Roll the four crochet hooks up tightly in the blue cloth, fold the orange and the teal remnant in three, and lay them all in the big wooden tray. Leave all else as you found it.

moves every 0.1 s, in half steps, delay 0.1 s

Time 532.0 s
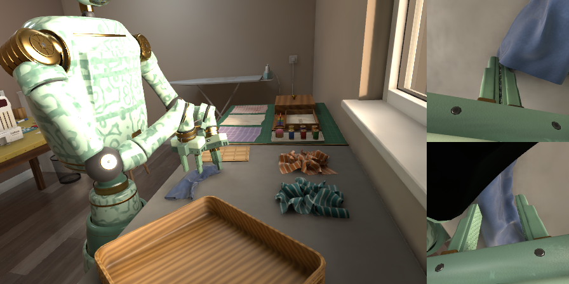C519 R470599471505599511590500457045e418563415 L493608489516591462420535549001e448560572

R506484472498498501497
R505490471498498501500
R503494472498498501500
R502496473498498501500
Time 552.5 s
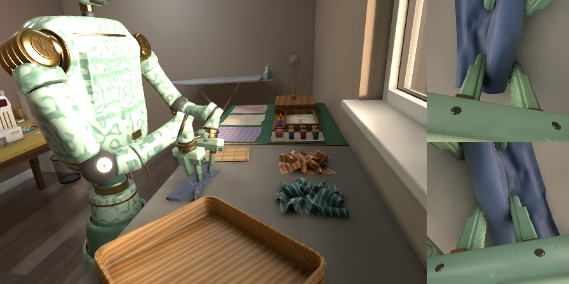C519 R470610475509599514584500445030e413566418 L480609489481594471417500555029e454560567

hold
hold
hold
hold
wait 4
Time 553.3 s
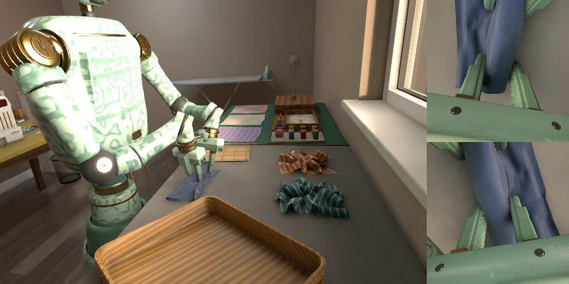C519 R470610475509599514584500445030e413566418 L480609489481594471417500555029e454560567

hold
hold
hold
hold
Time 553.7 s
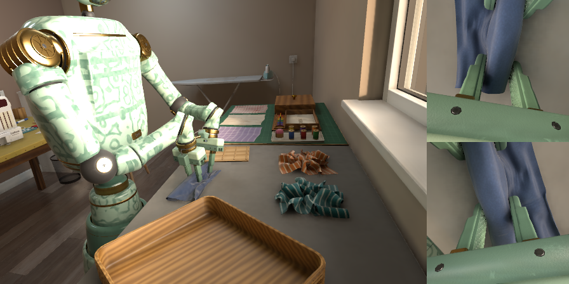C519 R470610475509599514584500445030e413566418 L480609489481594471417500555029e454560567

hold
hold
hold
hold
